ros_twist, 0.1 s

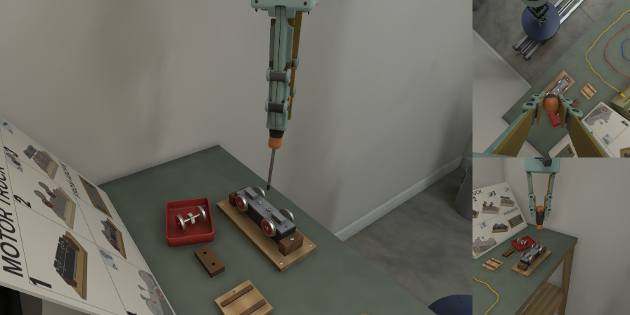R 627 -438 249, 0 0 -100, 80 60 0, 32. Camera 977 -64 477, -48 -69 -54, -82 57 0

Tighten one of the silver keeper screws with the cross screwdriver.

twist: {linear: {x: -0.037, y: -0.010, z: 0.002}, angular: {x: 0.00, y: -0.02, z: 1.50}}
gripper: {position: 0.000}
